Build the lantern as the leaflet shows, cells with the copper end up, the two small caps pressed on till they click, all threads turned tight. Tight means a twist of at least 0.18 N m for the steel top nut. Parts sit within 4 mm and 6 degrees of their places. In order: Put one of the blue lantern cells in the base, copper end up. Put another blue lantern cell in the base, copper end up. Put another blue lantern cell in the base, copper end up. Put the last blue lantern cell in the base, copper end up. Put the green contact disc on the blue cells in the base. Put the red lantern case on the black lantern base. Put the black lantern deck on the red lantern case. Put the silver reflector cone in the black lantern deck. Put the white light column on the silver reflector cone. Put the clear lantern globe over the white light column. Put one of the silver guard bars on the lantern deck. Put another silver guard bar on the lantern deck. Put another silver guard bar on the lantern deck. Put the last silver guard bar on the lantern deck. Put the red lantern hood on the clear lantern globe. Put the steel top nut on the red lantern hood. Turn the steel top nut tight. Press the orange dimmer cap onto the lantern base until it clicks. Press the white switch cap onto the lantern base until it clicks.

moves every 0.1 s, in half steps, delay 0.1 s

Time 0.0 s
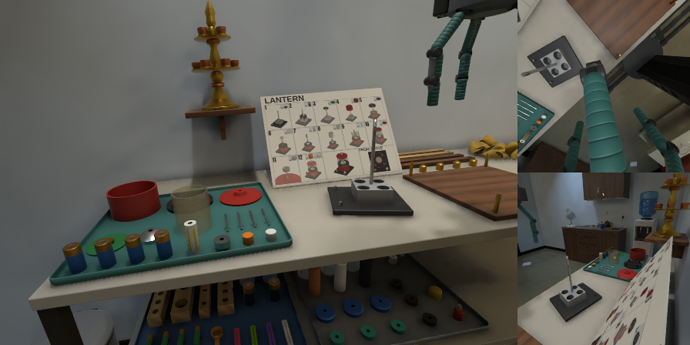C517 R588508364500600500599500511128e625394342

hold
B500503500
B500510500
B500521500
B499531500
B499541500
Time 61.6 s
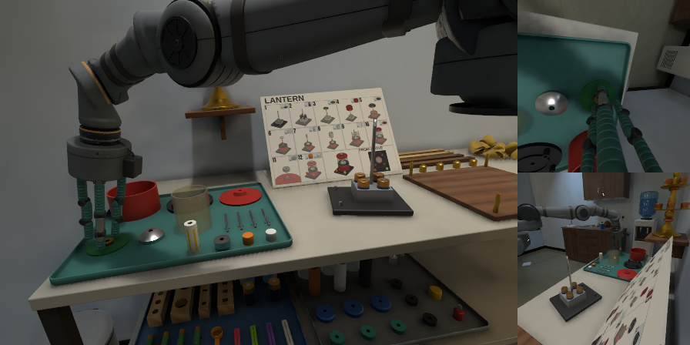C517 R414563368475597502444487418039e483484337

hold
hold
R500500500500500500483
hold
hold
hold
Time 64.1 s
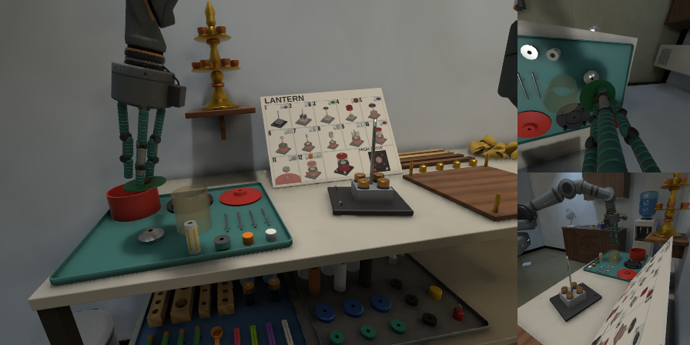C517 R443531373474597503443487419028e502449329

R605480517499500496500
R605480517
R605482517
R603480518499500496500
R604480520
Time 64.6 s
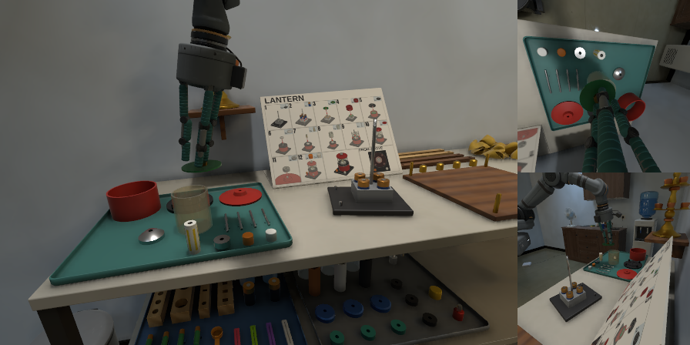C517 R471526378476597503443488419028e518438326

R603480518
R603480518498502497500
R603480518
R604480520e549484504
R604480520e548486503
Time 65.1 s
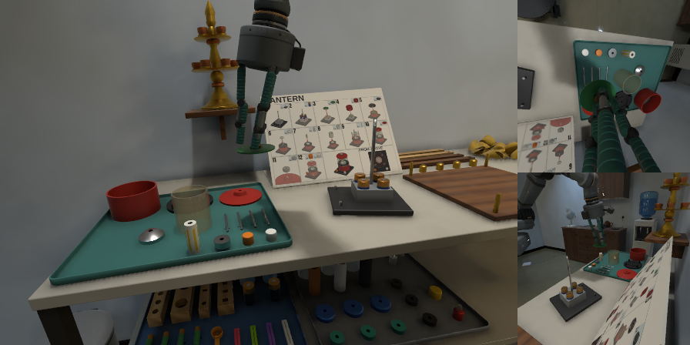C517 R499520383477597503442489420028e532431326

R603480518e546488507
R601480519
R604480520
R604480520499502496500
R603480518
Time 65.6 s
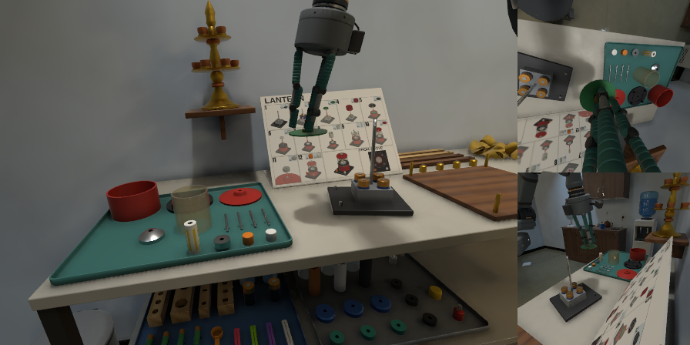C517 R527514388478597503441489420028e545427328

R600480518
R593480518
R582482516
R558488510
R536494506
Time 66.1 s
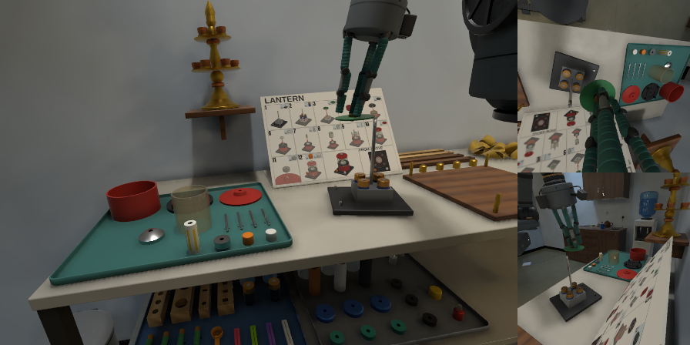C517 R550509392478598503441489420028e554426333

R517498503
hold
hold
hold
hold
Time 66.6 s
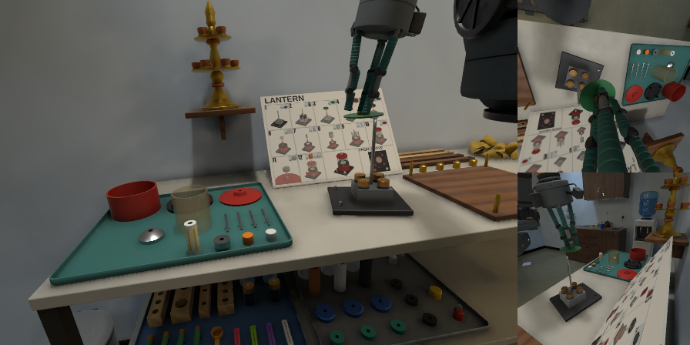C517 R552509393479598503441489420028e554426333

R509500506
R519500513
R532502522
R541506527
R536508524
R523508516
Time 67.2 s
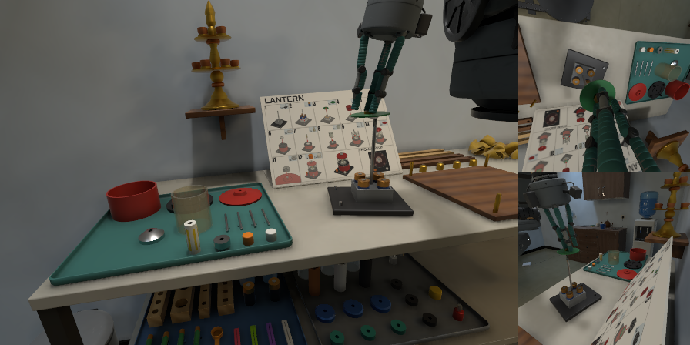C517 R559510397479598502441489420028e559428340

R509510506
R501512502
R500512500
R500510500
hold
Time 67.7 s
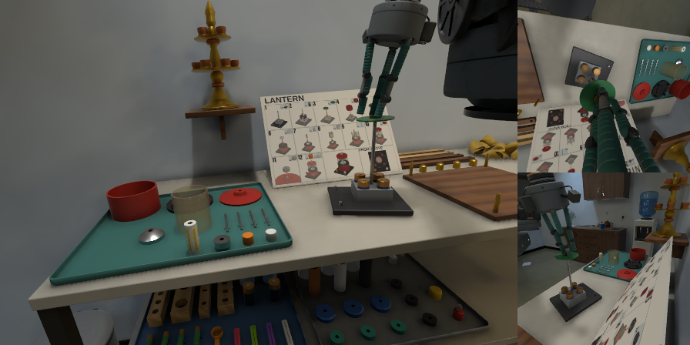C517 R561513399479598503441489420028e559430341

hold
hold
R500512500
R500528500
R500548500
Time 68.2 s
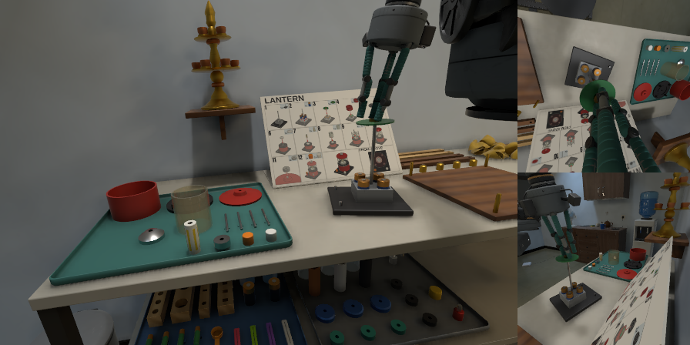C517 R561516399478598503441489420028e560431342

R500562500e506530508
R500570500
R500572500
R500572500
R500570500
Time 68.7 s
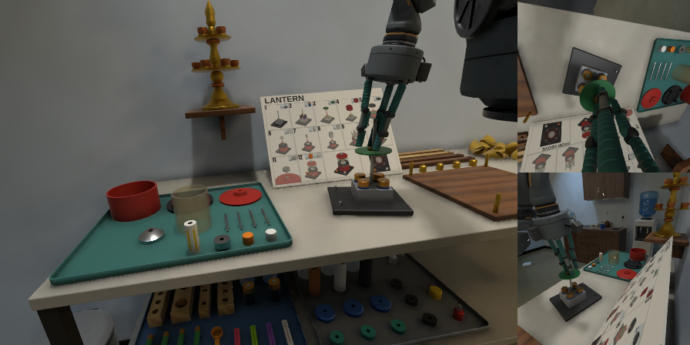C517 R561535399478598502441489420028e561439345

R501560502
R500546500
R500530500
R500516500
R500508500
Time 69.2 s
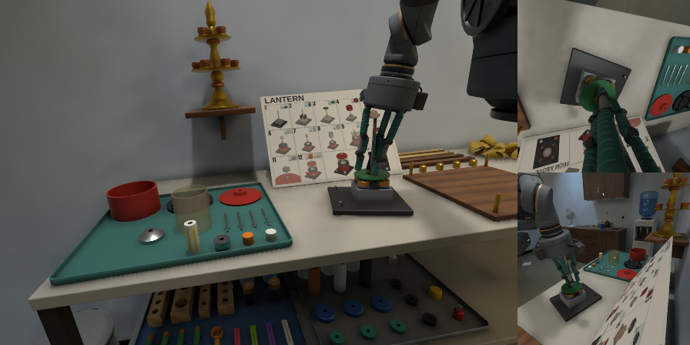C517 R561546399479598503441489420028e562444347

hold
hold
R500500500500502500510
R500500500500502500508
hold
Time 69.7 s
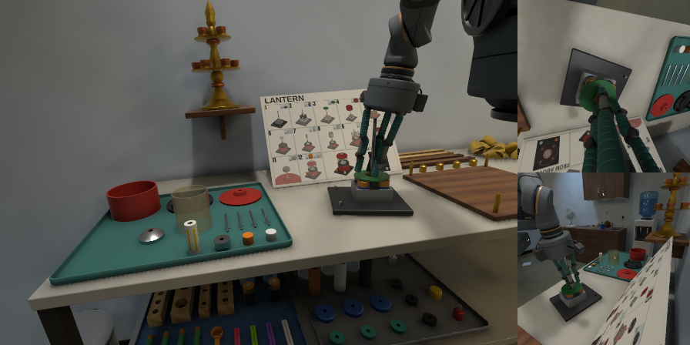C517 R561546399478598503440489421033e562444347

hold
hold
hold
R500488500
R500470500
R500444500
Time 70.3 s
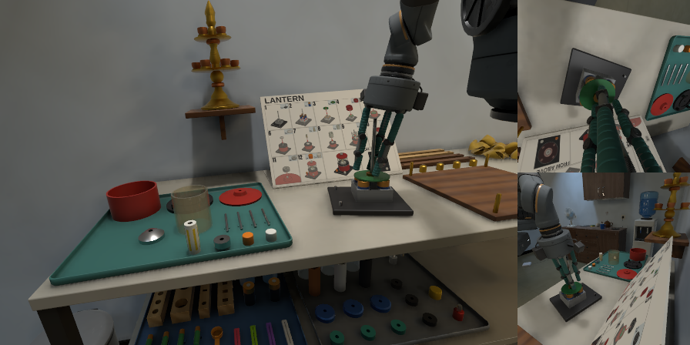C517 R561543399478598503440489421036e562442346

R497426500500498500492
R486428500502494499500
R470444499502490499500
R438472499504482499500e468492478
R411494499507474500500
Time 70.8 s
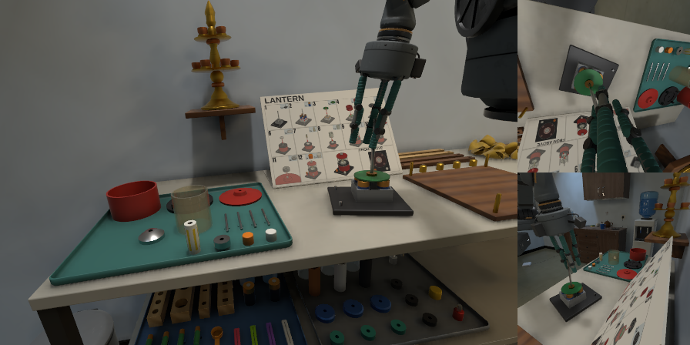C517 R554527399479598504447492416030e557435341

R394508496512468499500
R390510499512466499500
R388512497512468499500
R390512499512468499500
R388512497513466498500
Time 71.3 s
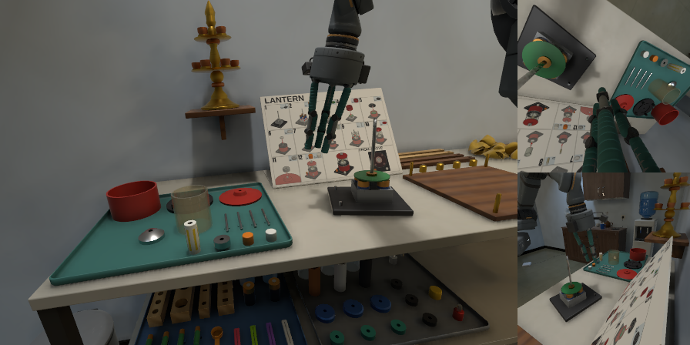C517 R525530398479597507474501403028e543436338

R390512499513466498500
R390512499513468498500
R390512499513468498500
R388512500513468498500e444528493
R390512499513466498500e444532497
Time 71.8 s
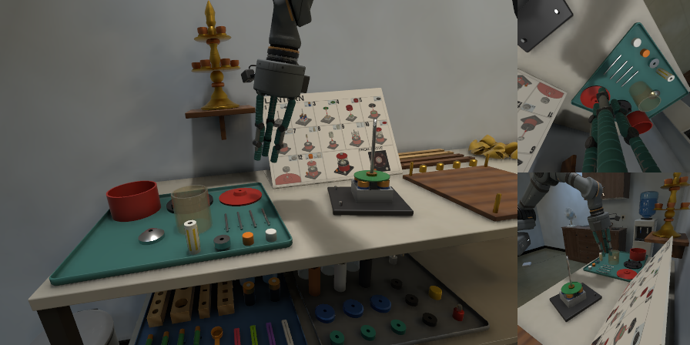C517 R495534398479597511506513401028e528442336

R390512499513466498500
R390510499513468498500
R390510499512468496500
R390512499512468496500
R389512502513468498500
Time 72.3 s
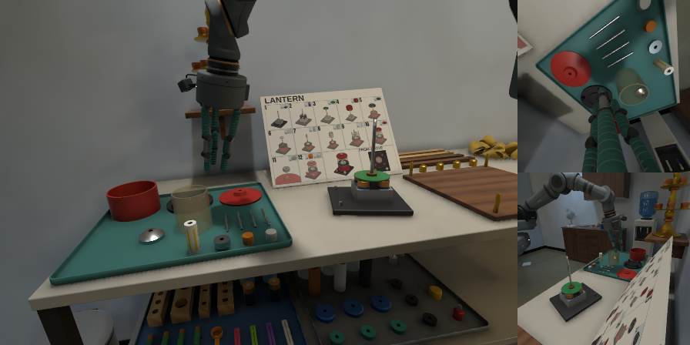C517 R464537397479597515536522410028e511450338

R389512502513468498500
R389512502514466495500
R391512501514466495500
R396512502512470496500
R407510504510474498500
